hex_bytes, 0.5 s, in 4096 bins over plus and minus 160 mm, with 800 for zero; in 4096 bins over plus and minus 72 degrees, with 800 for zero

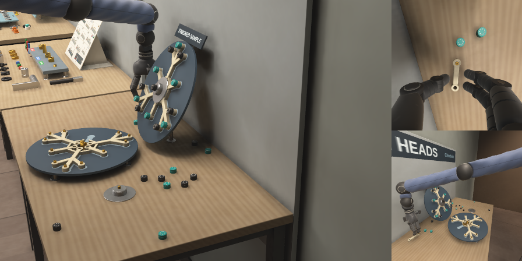R -221 756 2162, -3 100 -1, -98 -3 -20, 30, tips 0 -27 177, 15 25 178, -15 25 178. Base. Camera 822, -1 39 92, 100 2 0

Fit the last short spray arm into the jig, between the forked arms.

7FD7FE8187FD7FE807CDE8008008008008008008008008008007FF7FE
